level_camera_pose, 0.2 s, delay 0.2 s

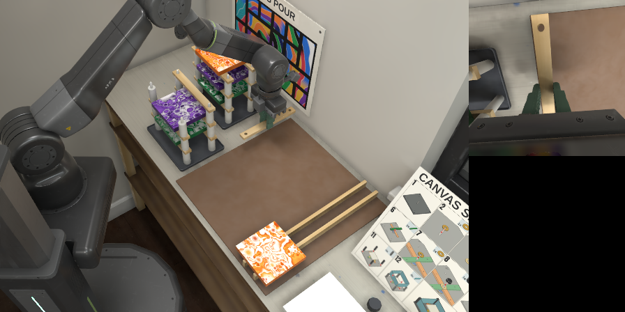R 100 1038 970, 0 100 0, 58 0 -81, 21. Base. Camera 1919, 0 78 63, 100 0 0
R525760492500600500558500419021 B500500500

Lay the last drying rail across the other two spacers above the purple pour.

R521745492500600500576500435000
